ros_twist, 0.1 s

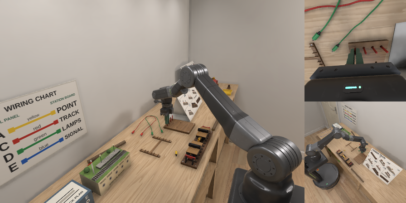R 646 -385 45, 0 0 -100, 1 -100 0, 4. Base. Camera 149 589 651, 49 -79 -38, -86 -51 -6

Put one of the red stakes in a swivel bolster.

twist: {linear: {x: -0.023, y: 0.020, z: 0.091}, angular: {x: 0.00, y: 0.00, z: 0.00}}
gripper: {position: 0.000}
cmd_vel: {linear: {x: 0.000, y: 0.000}, angular: {z: 0.00}}
